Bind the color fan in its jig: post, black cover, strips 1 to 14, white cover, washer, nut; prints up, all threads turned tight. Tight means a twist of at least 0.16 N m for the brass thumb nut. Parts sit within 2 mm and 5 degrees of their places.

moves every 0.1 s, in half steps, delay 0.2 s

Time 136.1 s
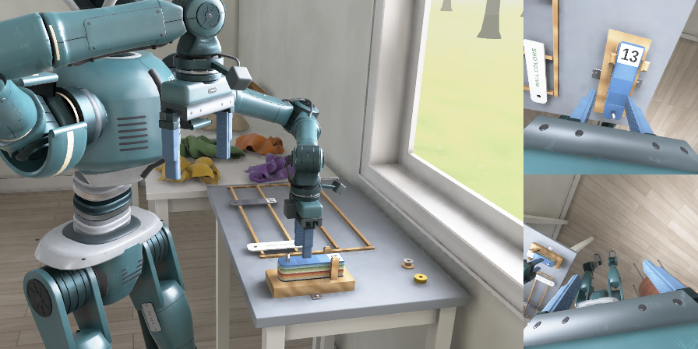C519 R474563451501600501447501415110e409523416 L521643547500600500521500402052e520580624

L470510610
L471512608
L471512608
L471514608
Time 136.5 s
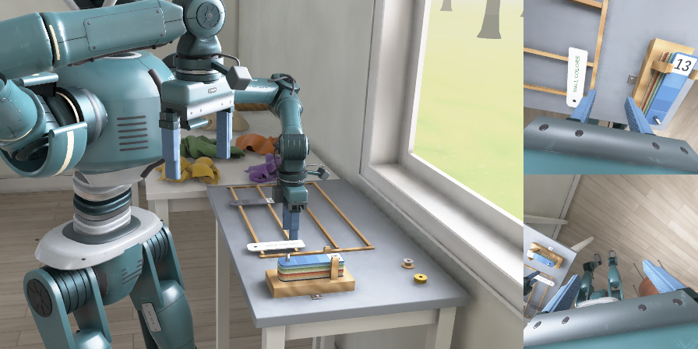C519 R474563451501600501447501415110e409523416 L515644570500600500521500402052e506564643

L471514608
L471514608e430416522
L471512608
L471512608
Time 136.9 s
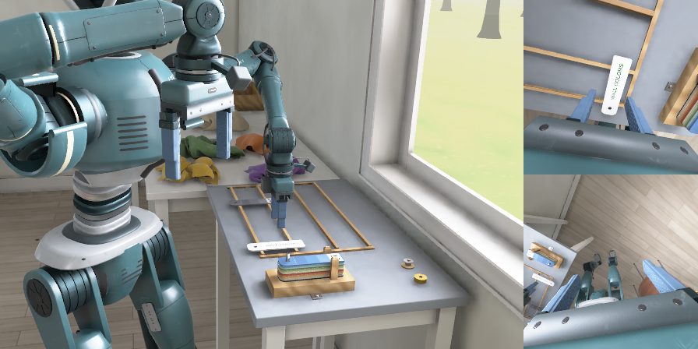C519 R474563451501600501447501415110e409523416 L508647592500600500521500402052e490544650

L470514610
L470514607
L470514607
L470514607
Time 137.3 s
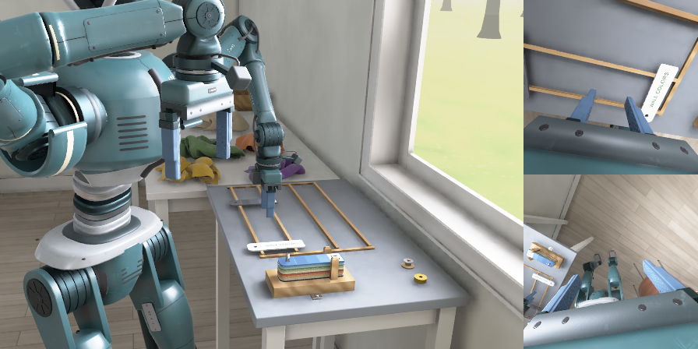C519 R474563451501600501447501415110e409523416 L502650615500600499521500402052e480531649

L470514607
L473512602
L479510578
L487508555
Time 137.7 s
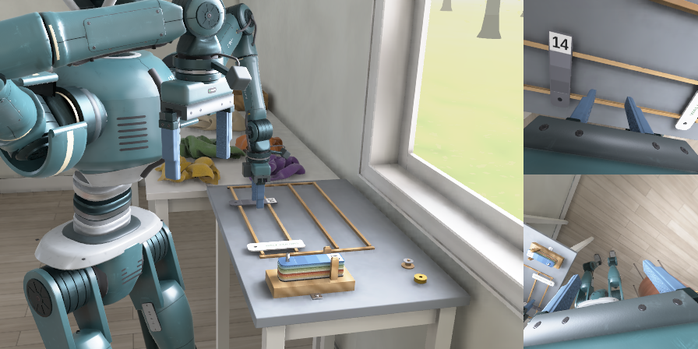C519 R474563451501600501447501415110e409523416 L495653638500600499521499402052e483524646

L493506542501500498500
L490506538
L490508538500500500500
L489516535
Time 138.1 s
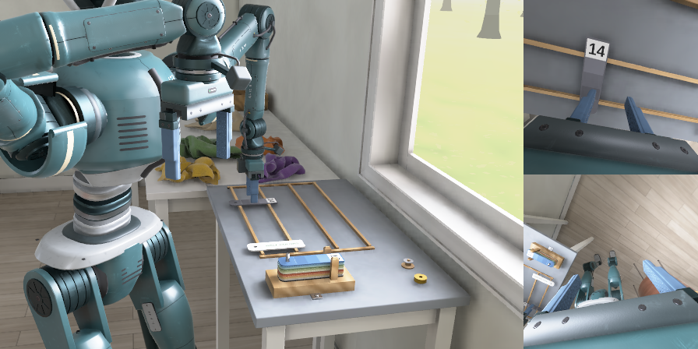C519 R474563451501600501447501415110e409523416 L492655650500600500521500402052e496526640

L490526529
L494522519
hold
hold
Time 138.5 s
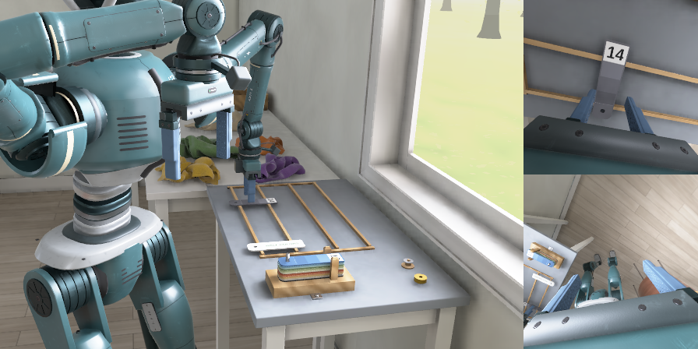C519 R474563451501600501447501415110e409523416 L490659656500600500521500402052e499532641

hold
L502508501
L502516501
L500514500502500501481
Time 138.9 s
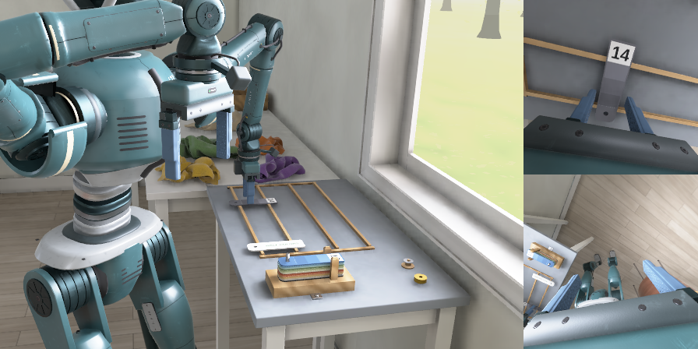C519 R474563451501600501447501415110e409523416 L490659657500600500521500402052e499532641

hold
L500500500
hold
hold
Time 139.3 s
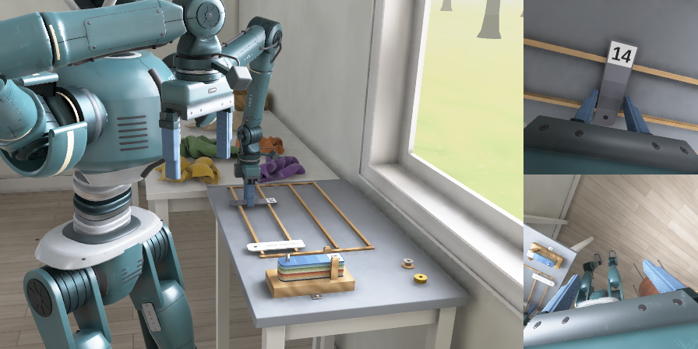C519 R474563451501600501447501415110e409523416 L490662657500600501521501402040e499534642

hold
L500500500498500499493
L500500500500500500504
hold
hold
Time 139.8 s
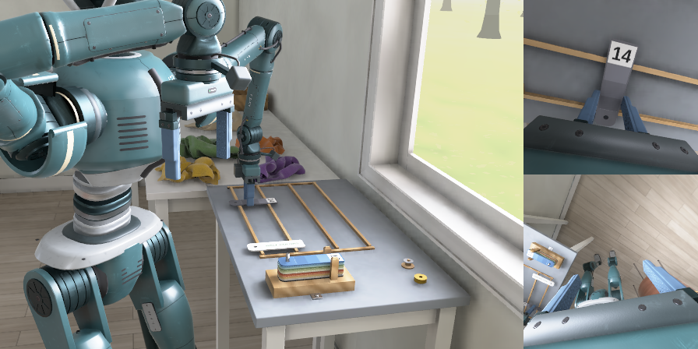C519 R474563451501600501447501415110e409523416 L490662657500600500521500402039e499534642

hold
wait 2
L501482494
L503464486
L508466470
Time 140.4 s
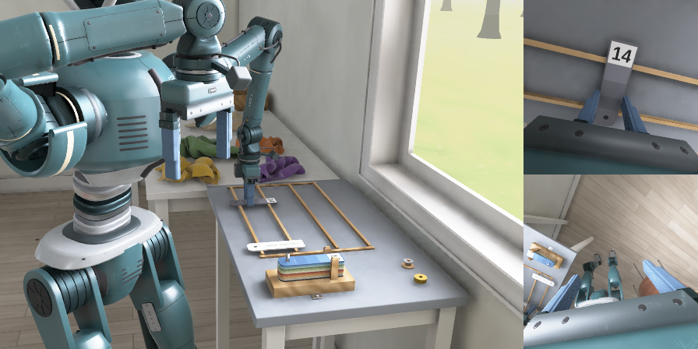C519 R474563451501600501447501415110e409523416 L490661657500600501522501402039e499532642

L511478456
L515484449e459472511
L516484447e430478527
L513488441497500501500e419492534
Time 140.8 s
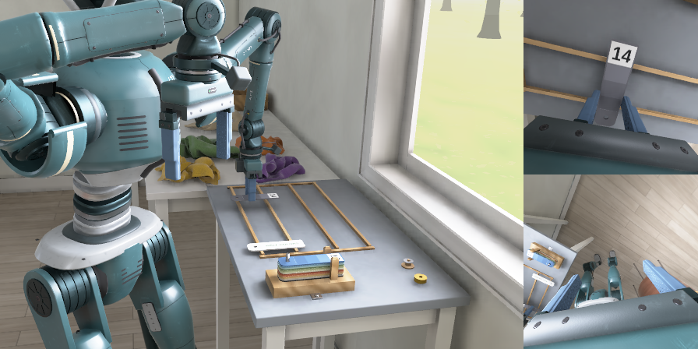C519 R474563451501600501447501415110e409523416 L492655650500600501521501402039e494525641

L517490438e435504530
L518490432e459508520
L525486420e475514516
L526484405e488522514
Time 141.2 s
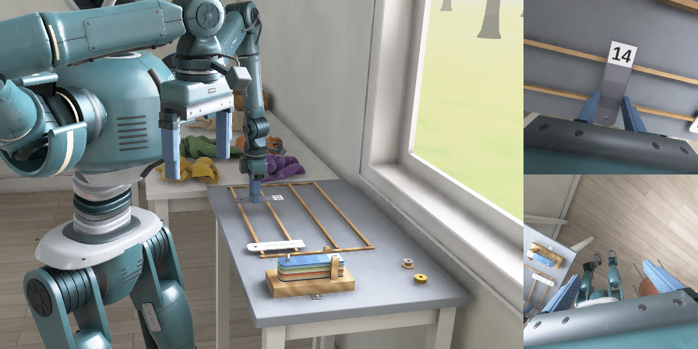C519 R474563451501600501447501415110e409523416 L495652637500600500521500402039e480524647

L527482398e502530513
L528484397e519538511
L528484397e529550510
L528484397e540556506
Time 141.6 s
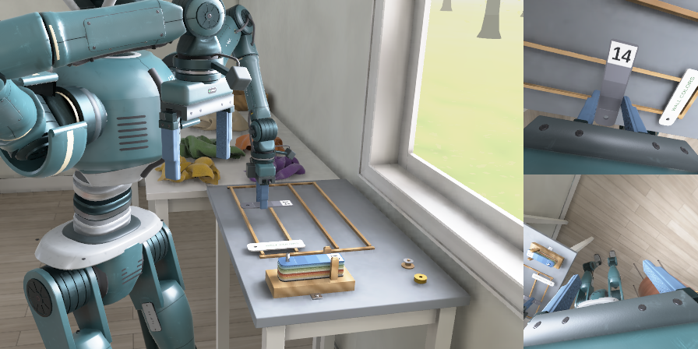C519 R474563451501600501447501415110e409523416 L501649618500600500521500402039e480530649

L528482397e546566503
L528484397
L528484397
L527484398
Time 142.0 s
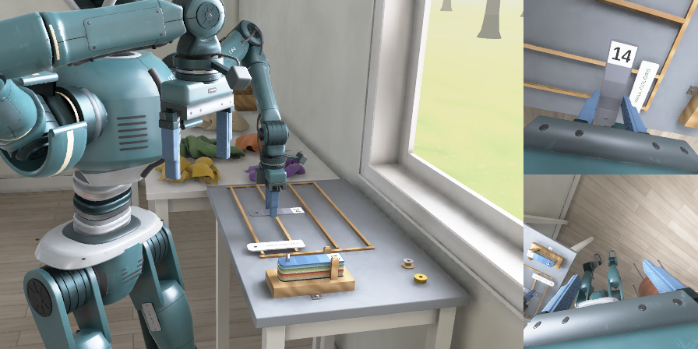C519 R474563451501600501447501415110e409523416 L508645596500600500521500402039e490544650

L527482398
L528482397
L527484396
L528484397
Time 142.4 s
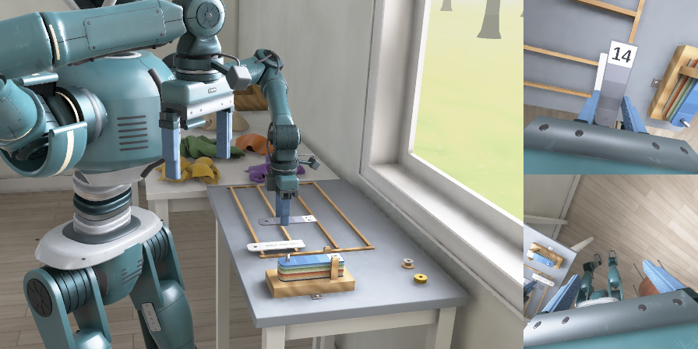C519 R474563451501600501447501415110e409523416 L514641574500600500521500402039e506564642

L527486398
L526490400
L522498412
L519506430e532530431
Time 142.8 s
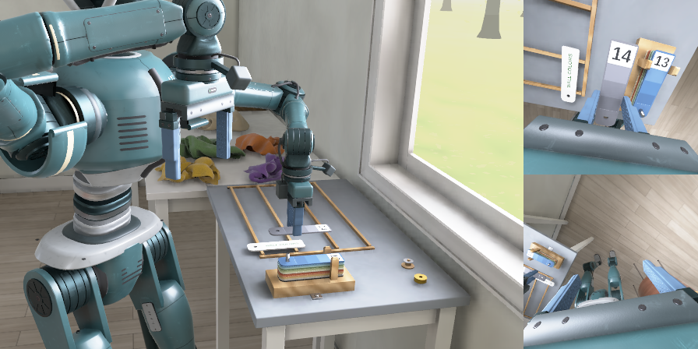C519 R474563451501600501447501415110e409523416 L520638553500600500521501402039e520580625

L512512454498502499500
L508514474
L501512489
L499510497
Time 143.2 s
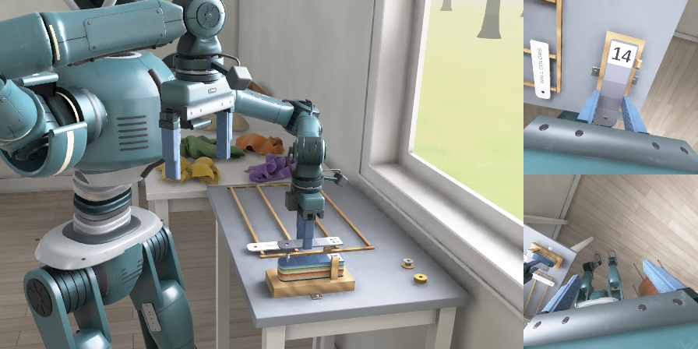C519 R474563451501600501447501415110e409523416 L524639539500600500520500402039e524585614

L500506500
hold
hold
hold
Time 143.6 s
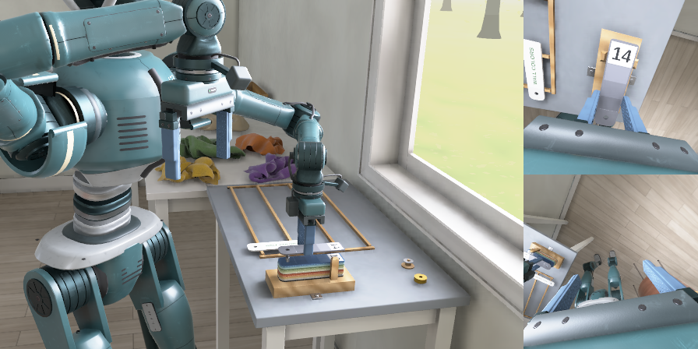C519 R474563451501600501447501415110e409523416 L524641539500600500520500402039e524586614

L500504500
L500510500500498500500
L500520500
L502526501
L502520501
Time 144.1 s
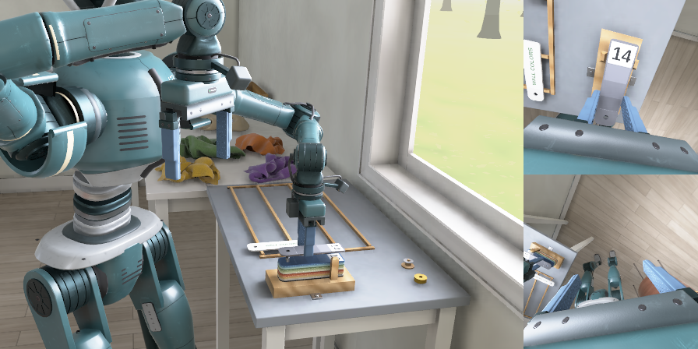C519 R474563451501600501447501415110e409523416 L524643539500600500521500402039e524586614

L500508500
hold
hold
L500504500
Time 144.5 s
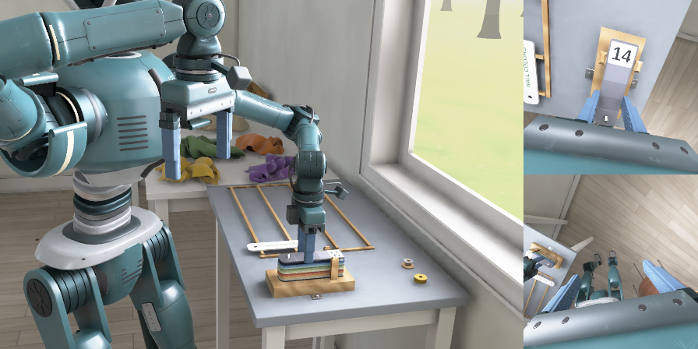C519 R474563451501600501447501415110e409523416 L524646539500600500521500402039e524587614

L500508500502500501513
L500508500
L500504500
hold
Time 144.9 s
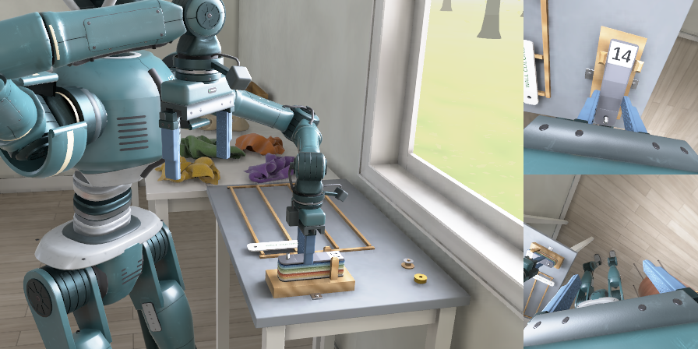C519 R474563451501600501447501415110e409523416 L524647539500600501521501402039e524588613

hold
hold
hold
hold
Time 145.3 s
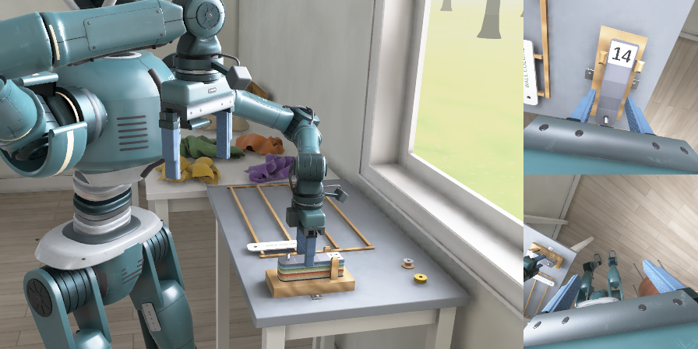C519 R474563451501600501447501415110e409523416 L524647539500600501521501402052e524588613

L498482508
L493468521
L479472553
L466490582
L459508596
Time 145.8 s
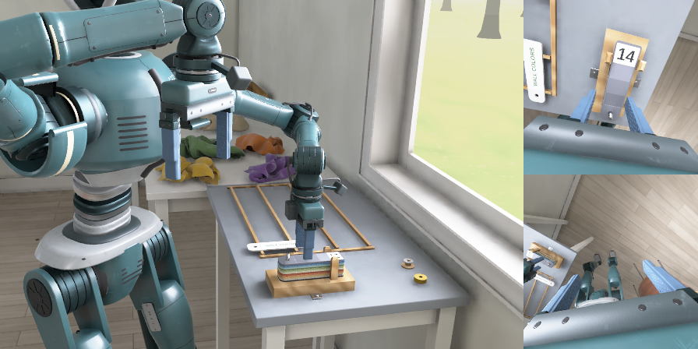C519 R474563451501600501447501415110e409523416 L522643544500600501521501402052e522584619

L460522599
L461534597500500500500
L460540595
L462544591
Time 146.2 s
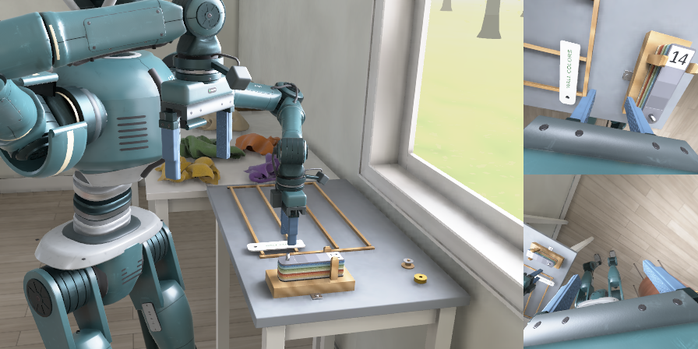C519 R474563451501600501447501415110e409523416 L513647564500600500521500402052e511573637

L466546584
L476544560
L488538534
L494524515
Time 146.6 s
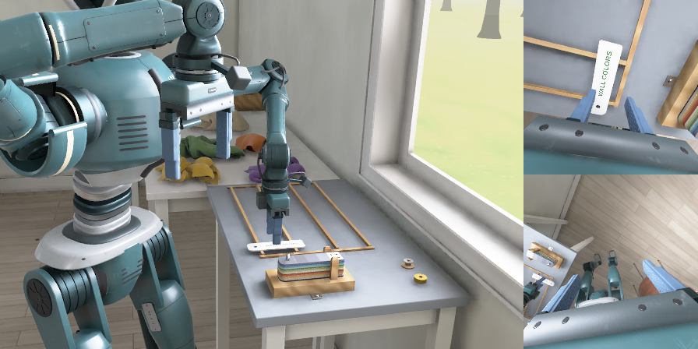C519 R474563451501600501447501415110e409523416 L506656581500600500521500402052e503562645

hold
hold
hold
L503510499
L503518499500500500481
